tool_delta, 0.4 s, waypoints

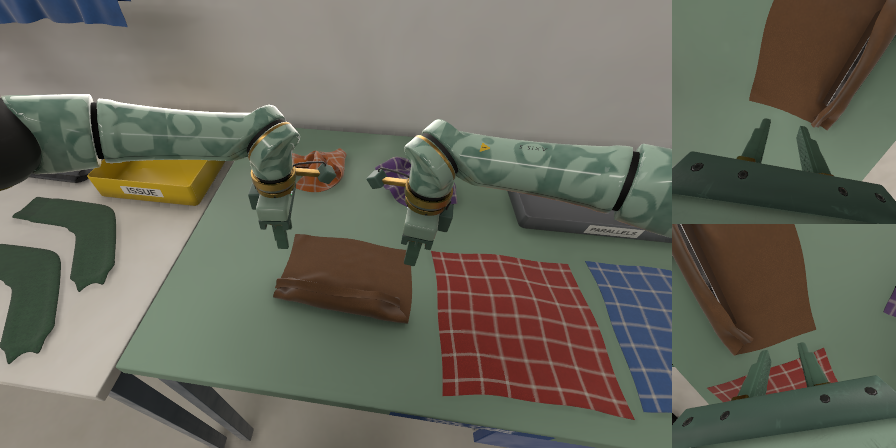R 141 466 357, 1 100 0, 29 0 96, 38. L -99 465 394, 0 100 0, -3 0 -100, 38. Base. Head 8 48. Camera 1409, 0 74 67, 100 0 0

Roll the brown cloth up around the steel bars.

R518539552500499488500 L525455552500500518500
